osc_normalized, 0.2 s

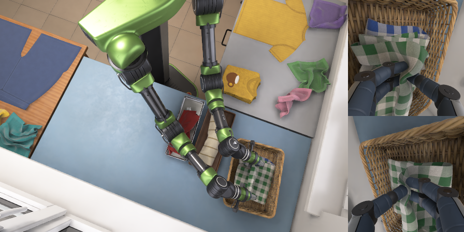R 828 -220 111, 47 29 -84, -75 -37 -55, 0, tips 0 -6 142, 12 8 145, -12 8 145. L 761 -83 110, 52 17 -84, 76 37 54, 0, tips 0 6 142, 12 -6 144, -12 -7 144. Base. Camera 481 -396 1268, -16 17 -97, 71 70 1

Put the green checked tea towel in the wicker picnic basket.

[0.018, 0.010, -0.020, -0.018, 0.002, -0.012, 1.00, 0.000, 0.000, 0.000, 0.000, 0.000, 0.000, 0.000, 0.000, 0.000, 0.027, 0.008, -0.025, 0.002, 0.003, -0.013, 1.00, 0.000, 0.000, 0.000, 0.000, 0.000, 0.000, 0.000, 0.000, 0.000, 0.000, 0.000, 0.000]
